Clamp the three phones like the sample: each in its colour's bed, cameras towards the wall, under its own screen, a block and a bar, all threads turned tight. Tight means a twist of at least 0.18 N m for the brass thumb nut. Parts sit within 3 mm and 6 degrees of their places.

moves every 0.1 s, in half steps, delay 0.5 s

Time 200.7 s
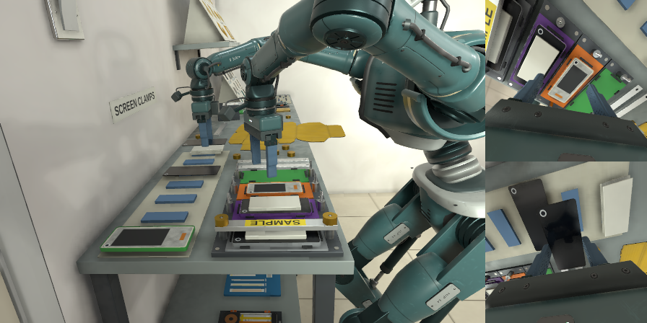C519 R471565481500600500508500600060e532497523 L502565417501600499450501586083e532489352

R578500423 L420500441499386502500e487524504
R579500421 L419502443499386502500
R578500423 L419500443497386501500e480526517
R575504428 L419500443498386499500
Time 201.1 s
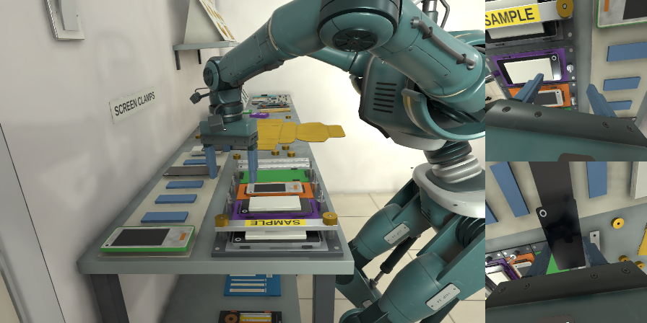C519 R488565464500600500508500600060e533491520 L485565404501600500402501520083e532492350

R557518446 L423506445500386500500
R534530468 L431512451499394502500
R514524485 L452526466499428502500
L473536482499470502500
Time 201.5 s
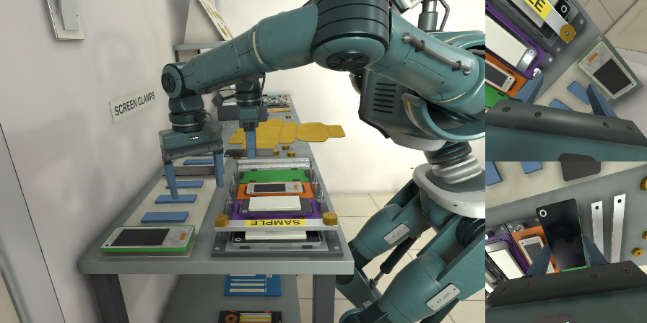C519 R504565448500600500508500600060e534487511 L468565392501600500420501441083e528497352

L488528492499492502500
hold
hold
hold
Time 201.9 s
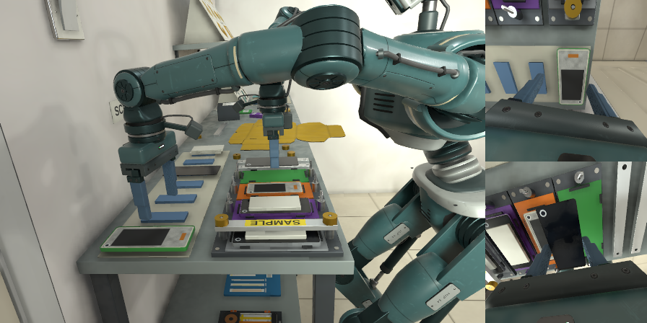C519 R514569438500600500508500600060e533486505 L454566382501600501479501402083e524502358

hold
R498506479 L502508501500502500500
R497514458 L502518501
R496520451 L503528499
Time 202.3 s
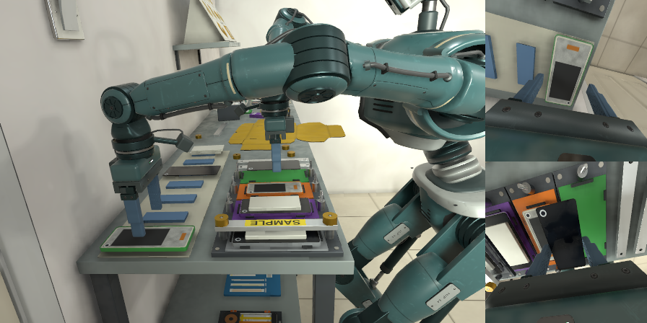C519 R515570437500600499508500600060e533487505 L451572379500600500493500400083e522506360

R496522460 L503530499
R498522474 L502530501
R499522484 L499526502
R500520491 L499520502
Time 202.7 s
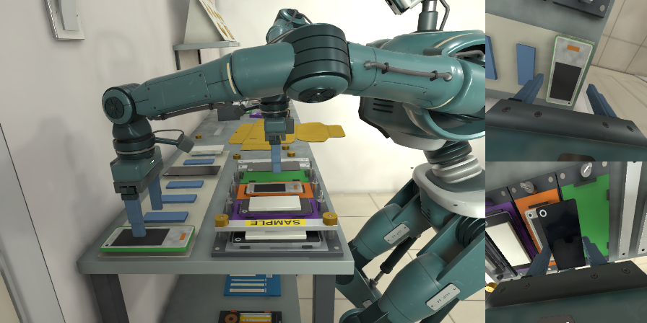C519 R515571433500600500508500600060e532488500 L451573380500600500492500400083e522507360

R499518497 L500514500
R497512501
R499510502
hold
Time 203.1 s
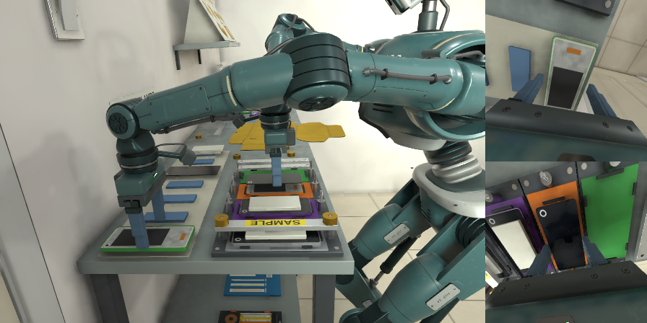C519 R514576427500600500508500600060e531492494 L451579380500600500492500400083e522509360

hold
L500500500
R500500500500500500510 L500500500500500500483
R500500500500500500507
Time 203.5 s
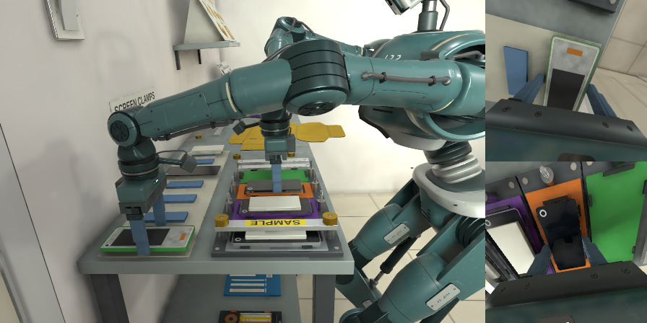C519 R514579426500600500508500600060e530494493 L451581380500600500492500400083e521510360

hold
hold
hold
L500500500500500500491
hold
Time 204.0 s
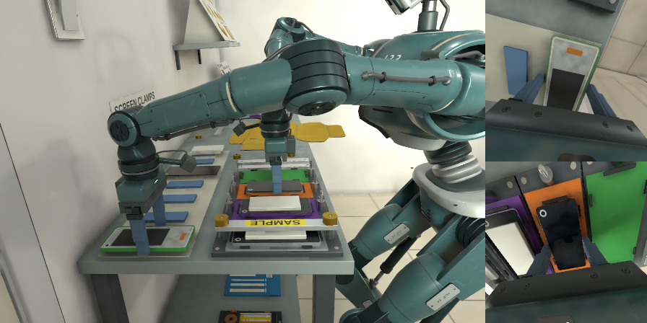C519 R514579427500600500508500600065e530494493 L451581380500600500492500400075e521510360

hold
R500496500
R501492498
R501490498500500500460
R500494500502500501460
R499498502502500501463
hold
R500500500
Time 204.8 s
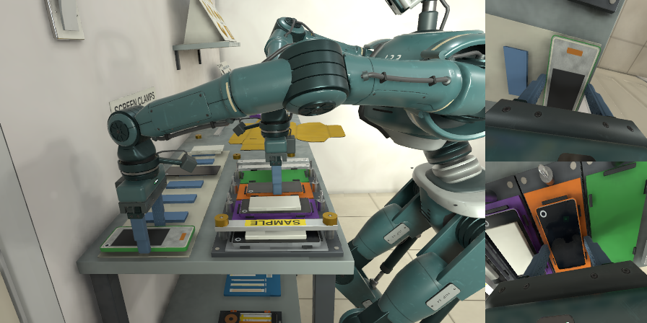C519 R514579426500600500508500600067e530493493 L451581380500600500492500400074e521510360

hold
hold
hold
R500504500
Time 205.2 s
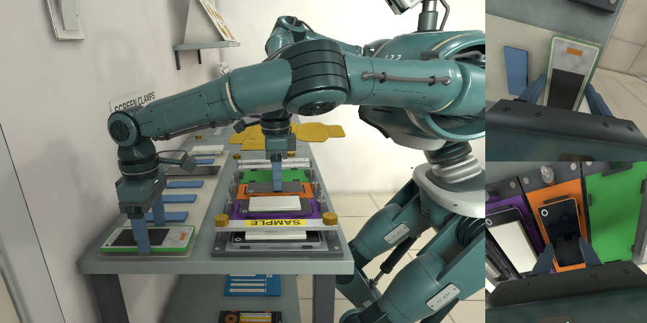C519 R514578426500600500508500600040e531493493 L451581380500600500492500400074e521510360

R500510500
R498512504
R493508510
R492504512
R494504508
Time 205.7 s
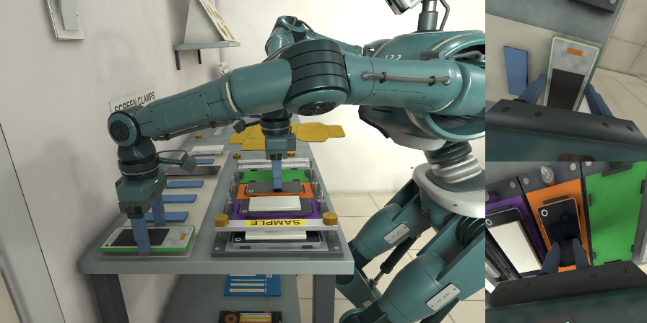C519 R514578426500600500508500600025e531493493 L451581380500600500492500400074e521510360

R501504498
R512504486
R517504480 L500484500
L500458500
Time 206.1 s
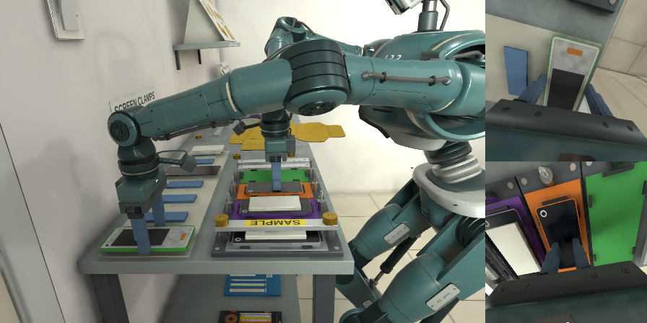C519 R514579427500600500508500600026e530493493 L451581380500600500492500400074e521510360

R507490495 L507432508
R505464498 L522418523
R494440512500500500540e512466520 L546430542
R479430536500500500540 L566462563
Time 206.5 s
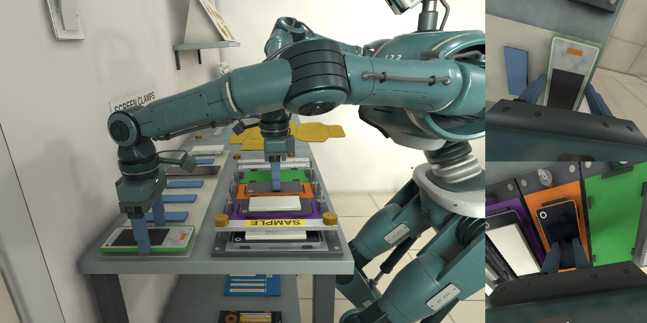C519 R514579426499600500508500600025e530493492 L451581380500600500492500400074e522510360

R465446563501500498538 L579492574e523458482
R454474582 L581500578
R449494591 L581500578
R449500595500500500500 L583500579501500498500
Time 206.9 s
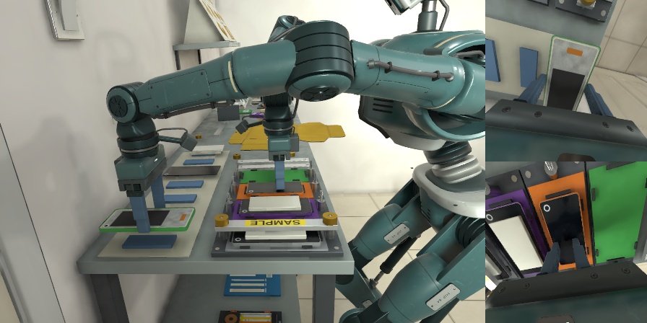C519 R515574425500600500508500600025e532490493 L454567383500600500492500400074e525501357

R449500595 L583500579
R447502594 L581498578501500498500
R447502594500500500500 L581498578e501472528
R446500596 L583500579e500472536
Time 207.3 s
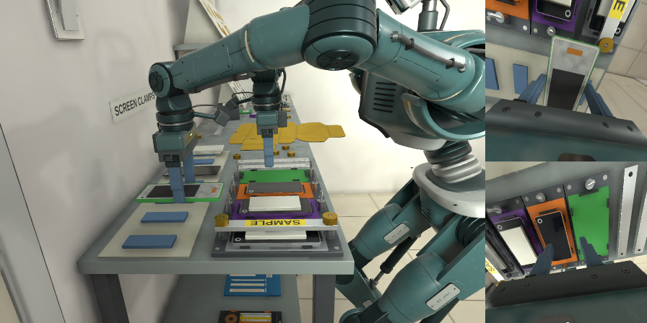C519 R508565439500600500508500600060e533487507 L470565398499600500492500400074e529493354

R446500596 L584500577e500474540
R447500594 L582498576501500498500e497476546
R447500594 L581504575
R447500594 L578514576
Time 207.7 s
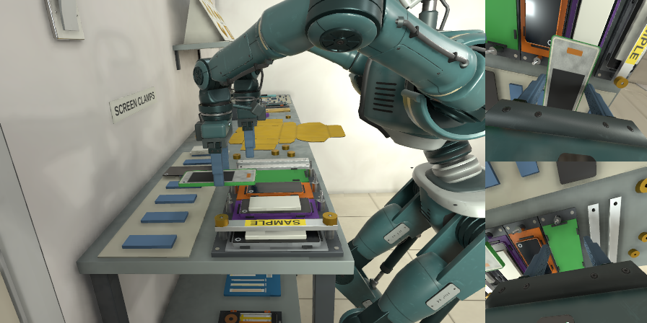C519 R497565459500600500508500600066e534490522 L487565414500600500492500400074e530488358

R447500594 L562528559
R447500594 L535542532
R448502592 L512542511
R446504592500498500500 L504524502
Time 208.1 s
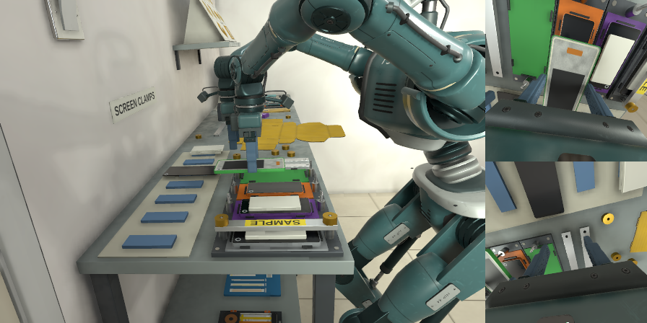C519 R487565477500600500508500600066e536492530 L503565428500600500492500400074e530483364

R455512578
R472526551
R487530525 L498498499
R495518509
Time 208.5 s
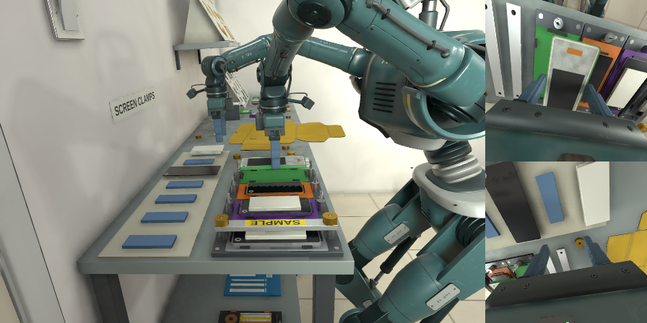C519 R474566499500600500508500600066e537498538 L516572441500600500492500400074e527483376

Re501496498
hold
hold
hold
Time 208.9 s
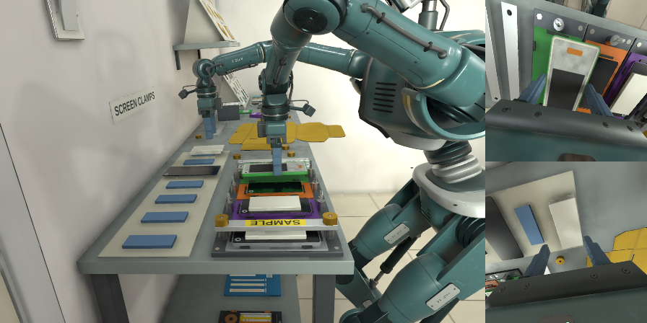C519 R467569514501600500507500600066e536504538 L516573441500600500492500400074e527483376

R496508500 L501506516
R492516503500498500500 L501512532
R492526503 L504516536
R495528502500498500500 L502516530499500502500
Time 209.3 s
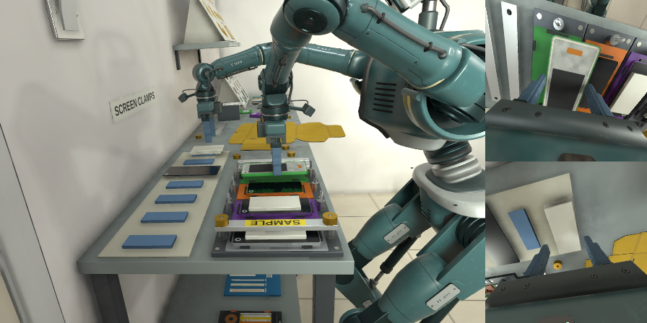C519 R466571514500600500507500600066e536503538 L516573441500600500492500400074e527483376

R497526501 L502518521
R499522502 L503518513
R500520500 L500516504
R500514500 L499514502
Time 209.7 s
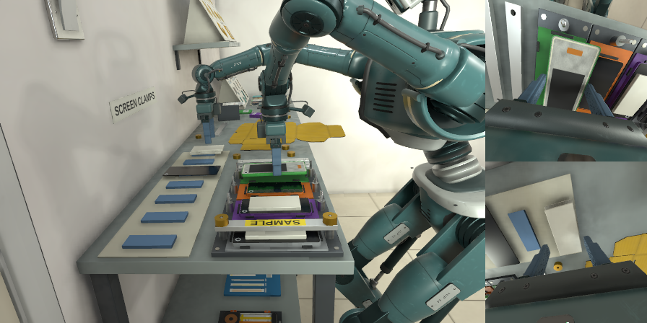C519 R465572514500600500506500600066e535504537 L516575444500600500492500400074e526484379

L500512500
hold
L501504498
hold
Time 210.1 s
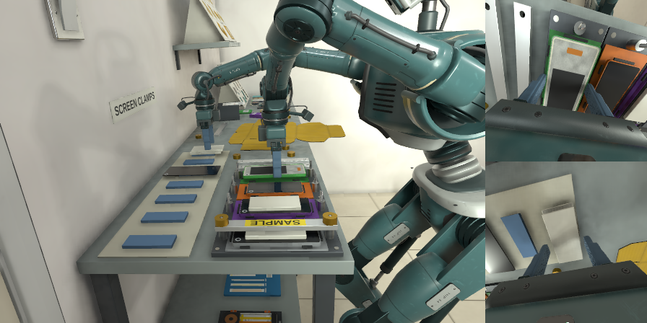C519 R465578515500600500505500600066e534508537 L516579449499600500492499400074e524487385

R500500500500500500481 L500504500500500500510
L500504500500500500508
hold
hold
